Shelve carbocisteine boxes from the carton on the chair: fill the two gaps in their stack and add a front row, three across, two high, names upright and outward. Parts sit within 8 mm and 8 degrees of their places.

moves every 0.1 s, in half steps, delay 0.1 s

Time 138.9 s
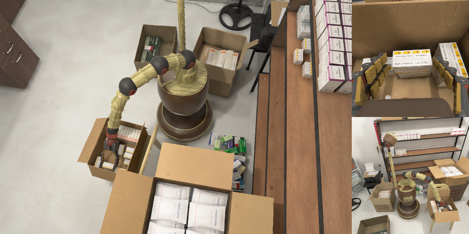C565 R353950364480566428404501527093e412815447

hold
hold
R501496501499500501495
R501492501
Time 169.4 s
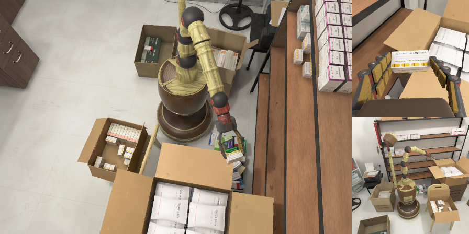C565 R556808342526557422405500468080e506728488

R621452570503476500500
R620450577500476500500
R614452583499476499500
R609454589498476496500
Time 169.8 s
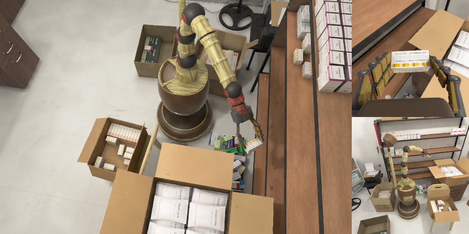C565 R580799355537558428411499454080e507727493

R604456596498474496500
R599456602499474499500
R596462608499474499500
R592466612500474497500
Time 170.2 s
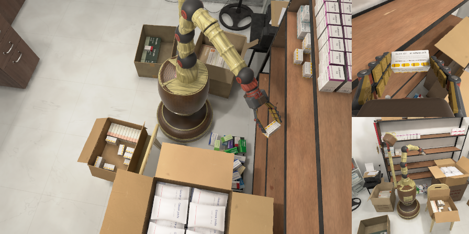C565 R602791374549557434420500440080e506725500

R582472619500474497500
R571476625501474499500
R559476633500474500500
R550478639500474500500
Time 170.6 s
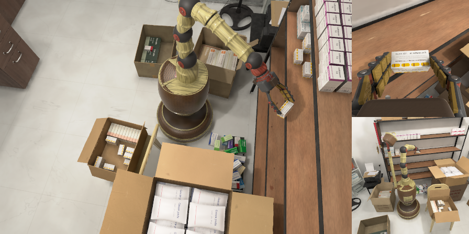C565 R620785398560556444432500427080e502725506

R542480642503474500500
R538482643504472501500
R541486640504472504500
R546490637506470508500
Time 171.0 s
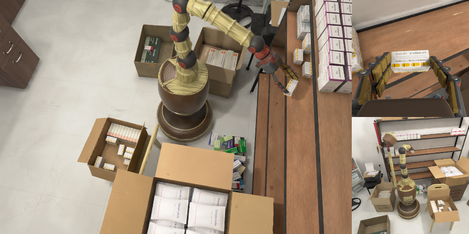C565 R630782427569557456446500416080e494725512

R554496632507466513500
R557496620507462515500
R548498595506464514500
R533498564505472510500
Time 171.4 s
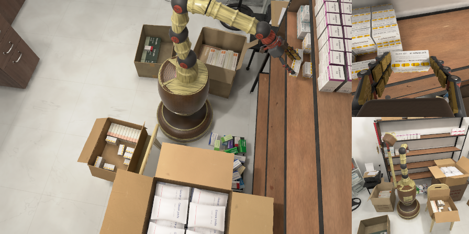C565 R641781454572565474466499406080e494725510

R515496534503484506500
hold
hold
hold
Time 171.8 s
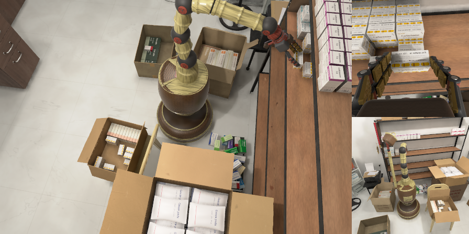C565 R646781464571569485479499402080e498724509

hold
hold
R497498497
R494500497
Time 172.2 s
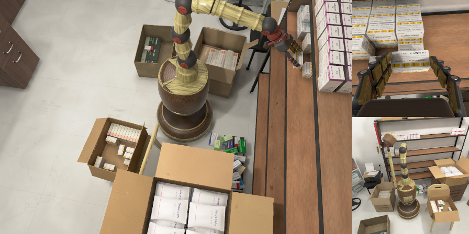C565 R645781463571569485479500402080e498724509

hold
hold
R497496497
hold
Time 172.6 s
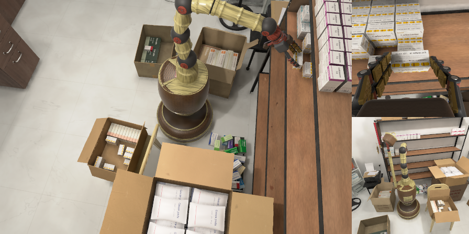C565 R645781463571569485479500402080e498724509

R503498497
R520502494501500501500
R544508489502500504500
R563514483500500506500
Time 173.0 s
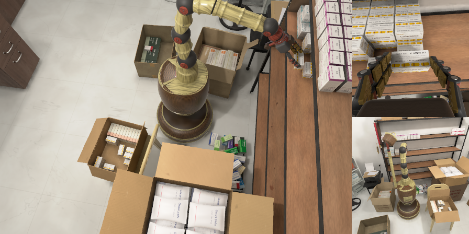C565 R648782462570570485479500402080e500724508

R570516481502500504500
R560514486501500501500
R542512490500500500500
R520508494
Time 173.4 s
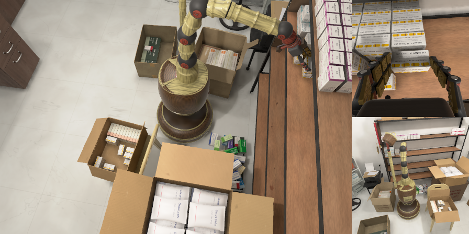C565 R662786459567572486479500402080e515726503

R503508497500500500510
R496504499500500500507
hold
hold
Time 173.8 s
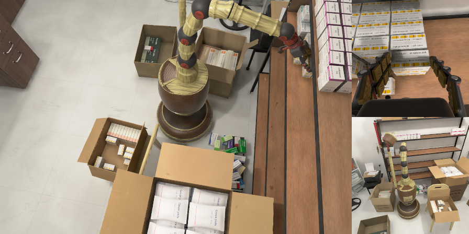C565 R664788459568572485479500402082e518726502

hold
hold
R494492500
R482484502
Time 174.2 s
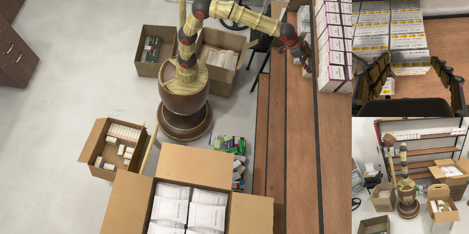C565 R664788458567572485479500402087e518726502

R463476507
R444468510500500494500
R428466512498500490500
R417468504497504486500
